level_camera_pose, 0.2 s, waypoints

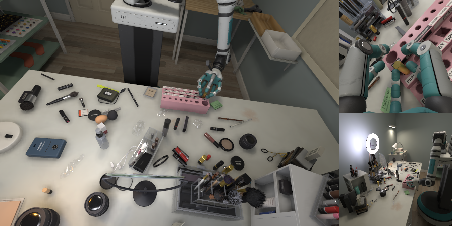R 276 568 574, -41 34 -85, 14 94 30, 46, tips 0 -31 146, 29 -9 146, 18 25 147, -18 26 147, -29 -9 147. Base. Camera 661, 12 80 59, 99 -14 0
R569642394459534415514594530046t500500500i500500500m500500500r500500500l500500500 B500500500

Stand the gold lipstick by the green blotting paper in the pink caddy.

R570637396459534415514594530046m501501500r499500500
